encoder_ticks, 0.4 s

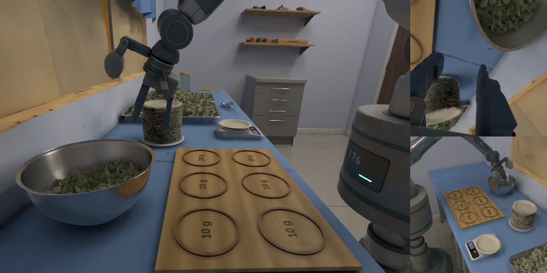R joints 4 48 86 -25 22 101, 764 -95 177, 42 -19 -89, 90 15 40, 66. Torso joints 221. Base. Camera 617 531 342, -6 -94 -33, -100 5 3
2098,2594,3021,1763,2296,3196,66,221,0,0,2048

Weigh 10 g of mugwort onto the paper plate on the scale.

2024,2648,2888,1951,2409,3109,72,221,0,0,2048
